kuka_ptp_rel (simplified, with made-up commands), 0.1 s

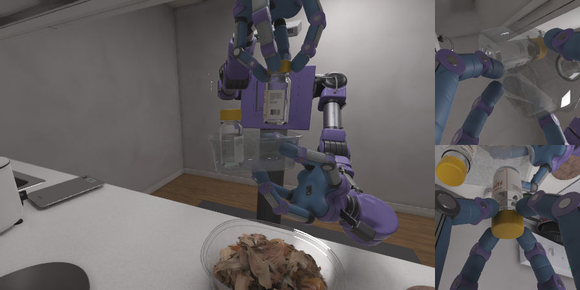R joints 92 -19 38 60 -142 1, 782 13 421, 30 17 -94, 22 94 24, 35, tips 0 -27 178, 27 0 179, 0 27 178, -27 0 178. L joints 41 -4 50 -85 82 -80, 789 -3 245, 31 -81 50, 53 58 61, 67, tips 0 67 179, 19 0 173, 0 -20 173, -62 -2 179. Camera 1155 16 380, -93 -28 -25, -29 96 -1

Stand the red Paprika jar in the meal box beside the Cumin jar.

R: GRIP(20.9)
L: GRIP(51.7)
